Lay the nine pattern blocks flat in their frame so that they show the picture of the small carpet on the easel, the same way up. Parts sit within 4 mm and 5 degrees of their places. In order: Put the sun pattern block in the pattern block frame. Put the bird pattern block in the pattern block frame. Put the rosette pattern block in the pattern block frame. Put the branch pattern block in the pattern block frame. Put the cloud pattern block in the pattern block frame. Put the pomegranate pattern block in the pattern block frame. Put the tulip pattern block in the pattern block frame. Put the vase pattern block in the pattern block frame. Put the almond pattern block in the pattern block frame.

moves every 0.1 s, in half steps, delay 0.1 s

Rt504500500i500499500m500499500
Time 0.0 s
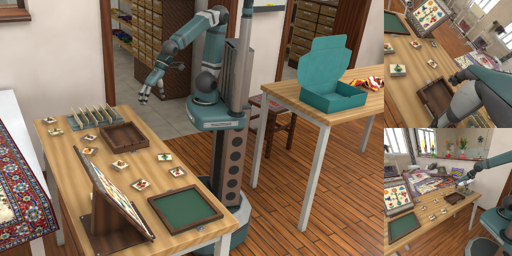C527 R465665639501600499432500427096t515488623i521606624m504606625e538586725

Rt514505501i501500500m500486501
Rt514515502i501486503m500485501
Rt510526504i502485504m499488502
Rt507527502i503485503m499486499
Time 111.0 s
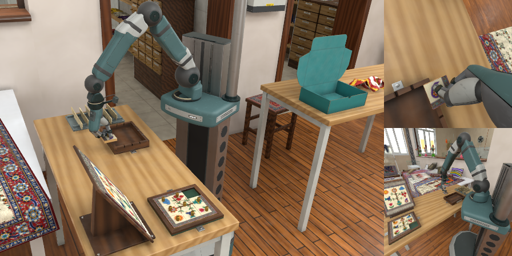C527 R418694608536580548451560437000t545551617i520543618m505541612e461572636

R568494449500540500500
R570494449500538500500
R570496449500536500500
R570496449500536500500
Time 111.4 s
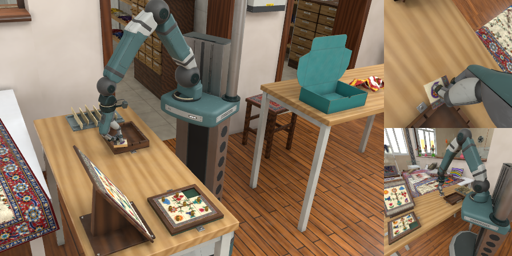C527 R433693597548580536436560452000t545551617i520543618m505541612e469569634

R570496449500536500500
R569498447500536500500
R569498447500534500500
R569500447500534500500
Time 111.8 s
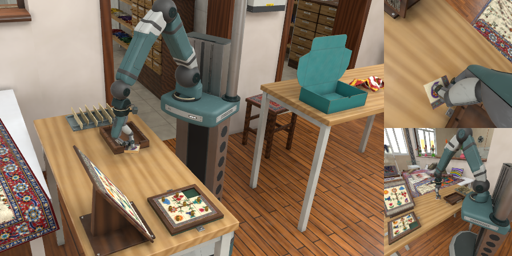C527 R449693585556580522426560470000t545551617i520543618m505541612e476567631

R571500446500534500500
R571500446500534500500
R571502446500532500500
R569504447500532500500
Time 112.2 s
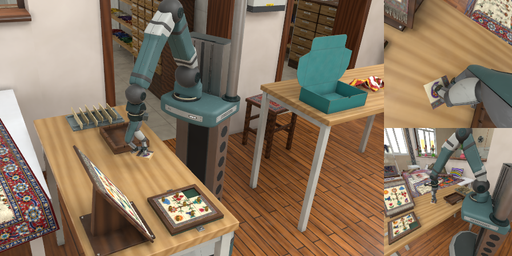C527 R464693574560580508421560489000t545551617i520543618m505541612e482566627

R569504445500532500500
R571504444500534500500
R571504444500534500500
R571506444500532500500
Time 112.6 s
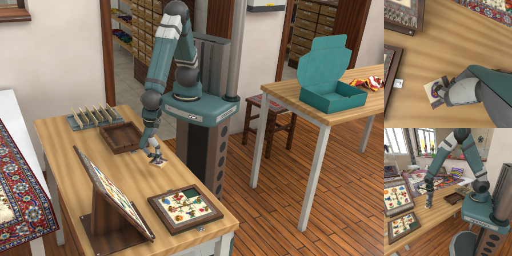C527 R479694562560580495421560508000t545551617i520543618m505541612e488568622

R571510446500534500500
R571510444498534501500
R571512444500534500500
R571514444500534500500
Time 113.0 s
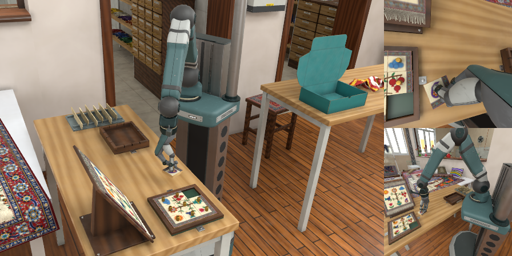C527 R494696550557580480424560526000t545551617i520543618m505541612e495570616

R567518448500534500500
R559520452498532501500
R547522462498526501500
R535524472500520500500
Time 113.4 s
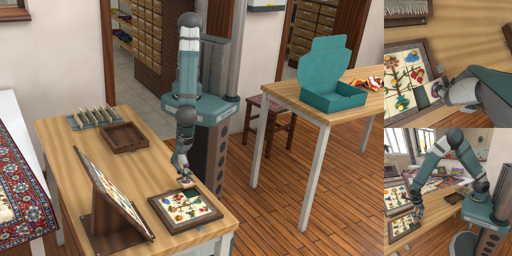C527 R508700539551580468433560543000t545551617i520543618m505541612e501575608

R522522483500512500500
R512518490498506501500
hold
R500502500
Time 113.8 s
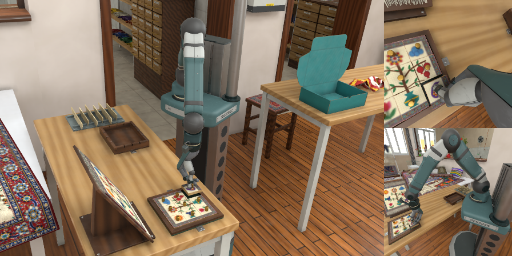C527 R512704536548580464436560548000t545551617i520543618m505541612e504579603

R498500501500500500500
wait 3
R500502500500498500500
R499506498502496499500
R499510498
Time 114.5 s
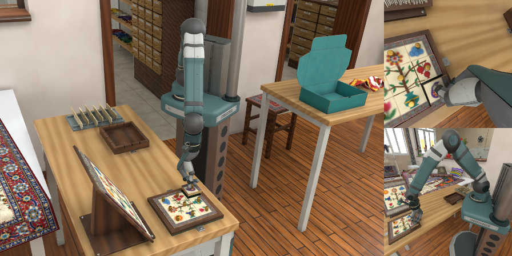C527 R512704536548580464436560548000t545551617i520543618m505541612e504580603

R497510499
R499506496
R498504494
R498508494
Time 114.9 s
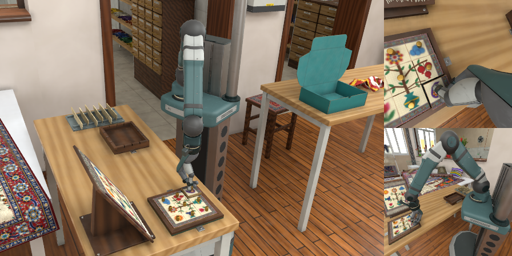C527 R512706535549580465435560548000t545551617i520543618m505541612e504581602

R497510497
R499510498
R499508498
hold
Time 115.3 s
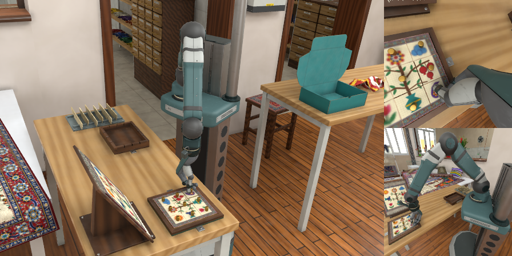C527 R511708534549580465435560548000t545551617i520543618m505541612e504582600

hold
hold
Rt503501499
hold
hold
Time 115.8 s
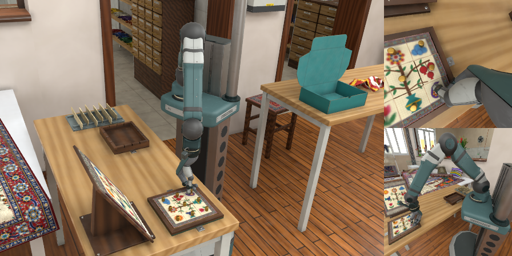C527 R511709534549580465435560547000t547551616i520542617m505541612e504583600

Rt502500499
Rt502500499
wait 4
R500498500
R501494502
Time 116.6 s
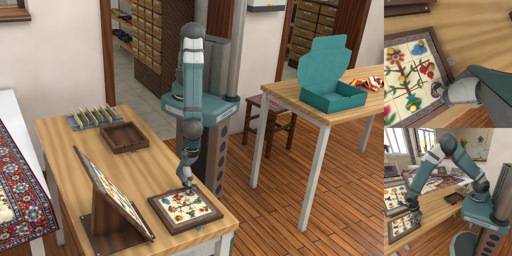C527 R511709534549580465435560547000t550552615i520542617m505541612e504583600

R501486502500498500500
R501476502
R503454501
R506434505
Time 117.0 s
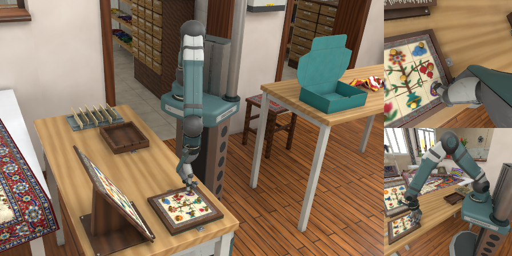C527 R511705534549580465435560547000t550552615i520542617m505541612e504581601

R515414516500496500500
R528404531500492500500
R543414545500488500500
R555438554500486500500
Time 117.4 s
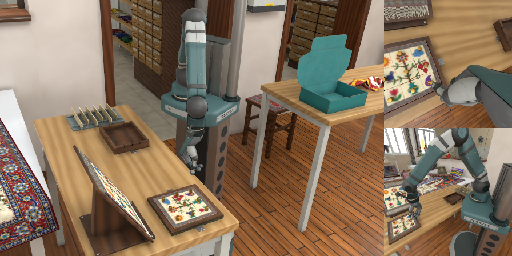C527 R516687539550580467434560544000t550552615i520542617m505541612e505572612

R554468552500486500500
R543490545500488500500
R528504529500490500500
R515510516
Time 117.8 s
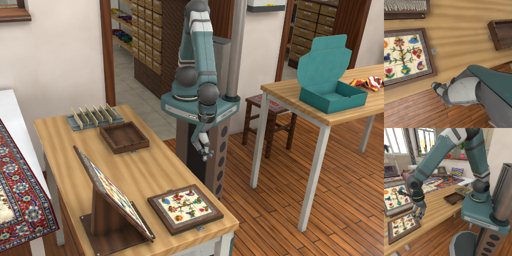C527 R526681550553580471430560538000t550552615i520542617m505541612e508566624

R506508506
hold
R500500500
hold
Rt486490507i501519507m500519512
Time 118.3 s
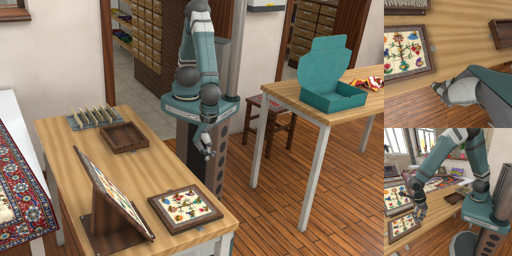C527 R527682551553580472429560537000t550552615i520542617m505541612e509566625

Rt467467510i501531508m500532512
Rt470458508i501535506m499537510
Rt482461504i500539502m499542503
Rt492466499i500532500m499531502
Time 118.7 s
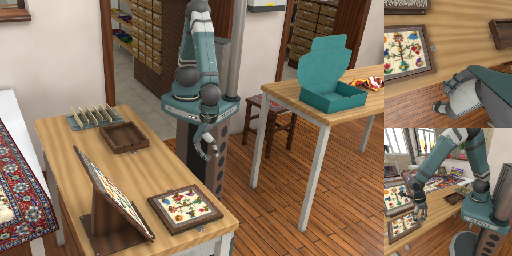C527 R527682551553580472429560537043t521518625i521576626m505576625e509566624

hold
Rm500511499
Rt499494498i500504499
Rm500504499
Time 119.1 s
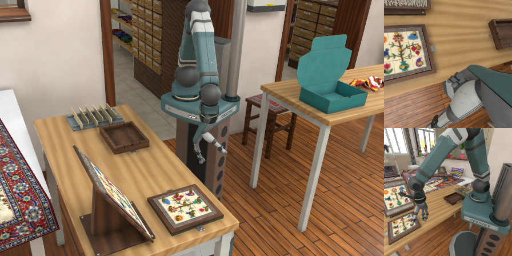C527 R527682551553580472429560537096t516491624i521603625m504604626e509566624

hold
hold
hold
hold
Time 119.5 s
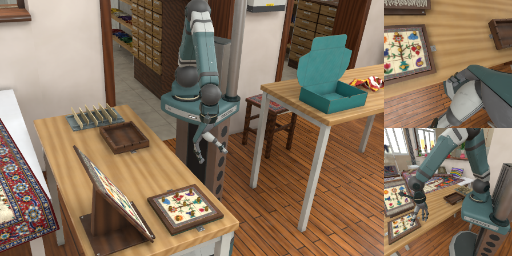C527 R527682551553580472429560537096t515488623i521604625m504606625e509566624

hold
hold
hold
hold
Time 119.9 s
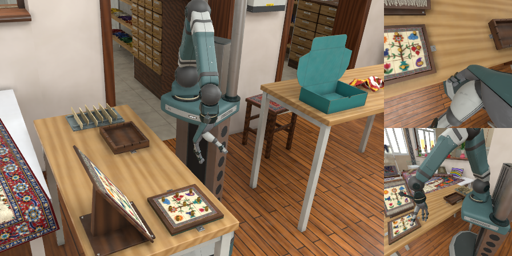C527 R527682551553580472429560537096t515488623i521604625m504606625e509566624

done
